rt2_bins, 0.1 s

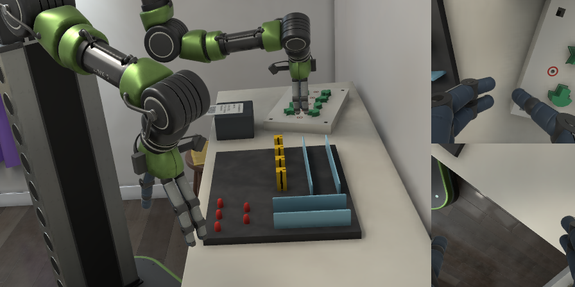R 665 -124 174, 0 0 -100, 100 0 0, 126, tips 0 -75 146, 12 74 147, -12 74 147. L 375 511 96, 3 -2 -100, -62 78 -3, 19, tips 0 19 145, 12 -17 146, -12 -18 146. Base. Camera 1334 -499 656, -73 53 -42, 63 77 -11

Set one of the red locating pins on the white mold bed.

0 128 128 128 128 128 128 0 128 128 128 128 128 128 128 128 128 136 111 128 128 128 121 230 128 127 128 128 130 128 128 129 128 128 128 128
